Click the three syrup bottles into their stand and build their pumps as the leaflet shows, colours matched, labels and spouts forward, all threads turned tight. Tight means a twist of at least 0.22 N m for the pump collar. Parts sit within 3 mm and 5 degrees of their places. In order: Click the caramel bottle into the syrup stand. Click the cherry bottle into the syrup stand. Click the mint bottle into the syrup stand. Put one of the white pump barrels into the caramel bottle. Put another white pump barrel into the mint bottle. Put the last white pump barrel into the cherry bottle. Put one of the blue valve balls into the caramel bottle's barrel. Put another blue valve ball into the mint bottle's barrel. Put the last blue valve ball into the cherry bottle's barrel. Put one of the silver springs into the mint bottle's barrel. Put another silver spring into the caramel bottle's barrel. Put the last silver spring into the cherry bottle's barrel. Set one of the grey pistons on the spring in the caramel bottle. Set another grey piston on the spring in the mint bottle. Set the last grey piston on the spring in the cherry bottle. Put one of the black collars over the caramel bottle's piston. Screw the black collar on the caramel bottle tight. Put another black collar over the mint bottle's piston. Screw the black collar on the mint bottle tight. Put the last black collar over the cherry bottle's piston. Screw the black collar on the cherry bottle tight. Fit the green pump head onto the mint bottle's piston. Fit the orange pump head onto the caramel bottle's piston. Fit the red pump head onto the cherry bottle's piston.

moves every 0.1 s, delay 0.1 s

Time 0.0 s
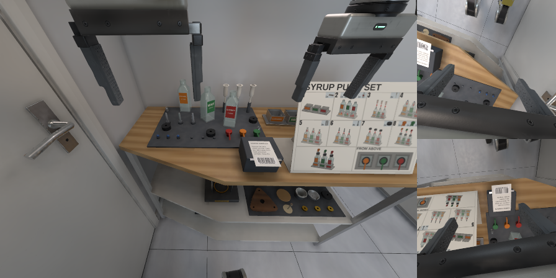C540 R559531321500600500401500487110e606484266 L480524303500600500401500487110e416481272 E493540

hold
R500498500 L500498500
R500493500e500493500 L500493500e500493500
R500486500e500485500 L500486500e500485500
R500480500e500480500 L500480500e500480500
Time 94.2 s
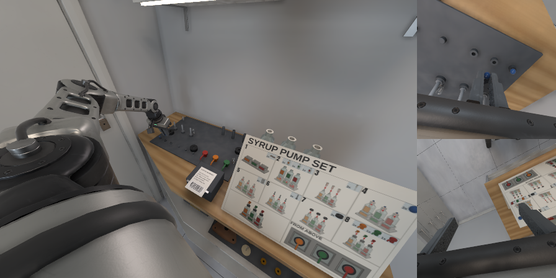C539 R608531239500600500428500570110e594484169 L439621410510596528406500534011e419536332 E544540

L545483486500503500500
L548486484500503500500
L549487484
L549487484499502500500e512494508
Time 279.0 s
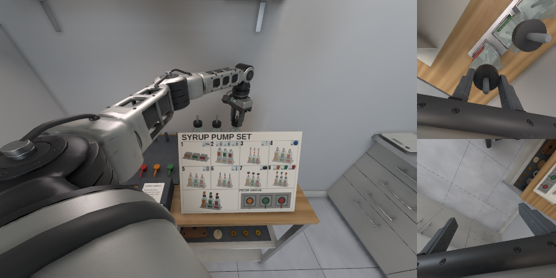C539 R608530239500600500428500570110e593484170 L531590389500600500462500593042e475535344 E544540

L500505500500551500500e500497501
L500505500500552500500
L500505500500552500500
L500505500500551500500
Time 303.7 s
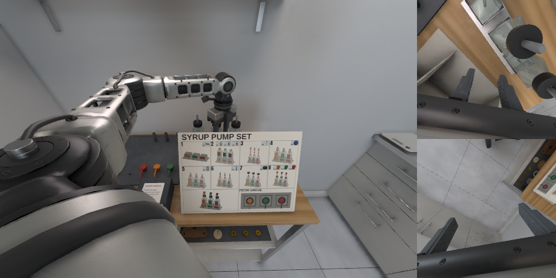C539 R608530239500600500428500570110e593484169 L511594369500600500573500568042e444536343 E544540

L497504497499493500500
L499502498
hold
hold
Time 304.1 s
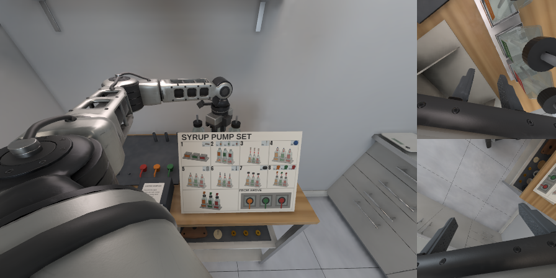C539 R608530239500600500428500570110e593484169 L510596368500600500567500574042e443537342 E544540

hold
B500500505
B500500518
L499500501 B500500536
R499500501 L498500501 B500500550
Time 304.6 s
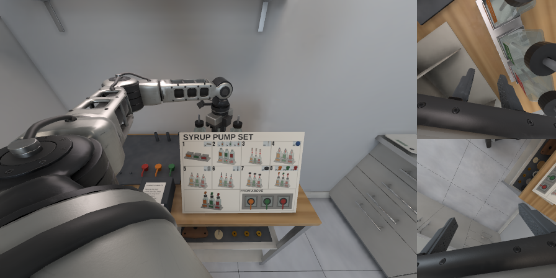C539 R608530240500600500428500570110e593484170 L510596368500600500567500574042e443537343 E544540

R499500502 L498501501 B500500557
L499500500 B500500556
B500500548
B500500533
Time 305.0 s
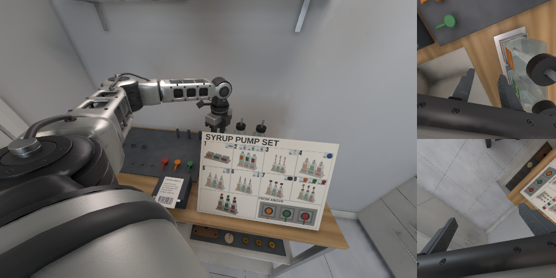C539 R608530240500600500428500570110e594484171 L509596368500600500567500574042e440537341 E544540

L501500499 B500500514
R501500498 L502500499
hold
hold
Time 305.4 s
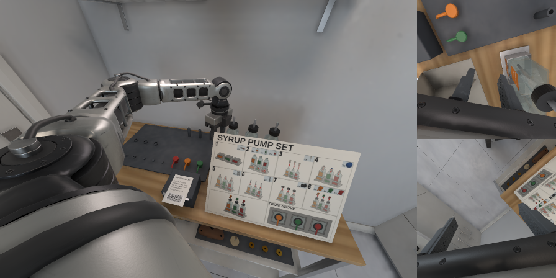C539 R608530239500600500428500570110e593484169 L510596368500600500567500574042e443537342 E544540

hold
L497501499500493500500
L494502498500483500500
L490504496500470500500
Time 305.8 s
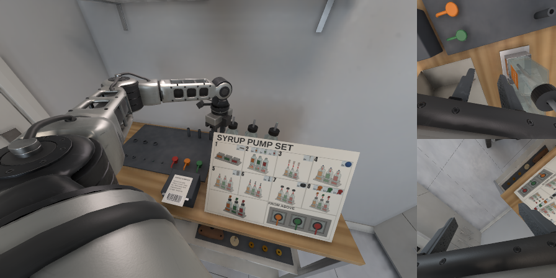C539 R608530239500600500428500570110e593484169 L509596368500600500561500579042e441537342 E544540

L486506494500460500500
L483507494500455500500
L482507494500453500500
L483507494500453500500
